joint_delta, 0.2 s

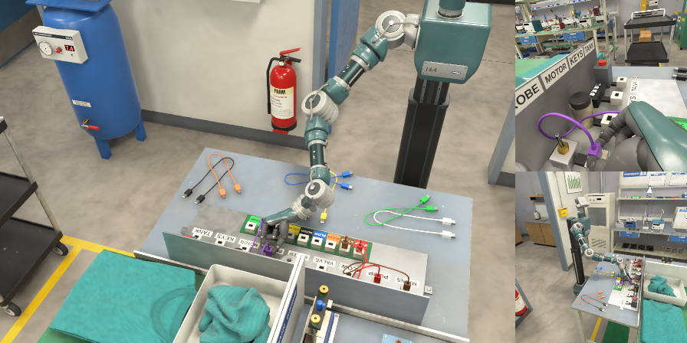R joints 47 34 -56 58 -2 -64 144, 725 -377 850, 69 -4 -72, -1 -100 5, 4, tips 18 34 124, 16 59 125, 7 45 63, -10 43 56, -22 42 51. Torso joints 749. Base. Camera 1566 -58 2003, -68 -27 -68, -33 94 -5

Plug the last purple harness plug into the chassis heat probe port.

R498487494474496509501496t502536482i508464479m500500500r500500500l500500500 T499 B500500500
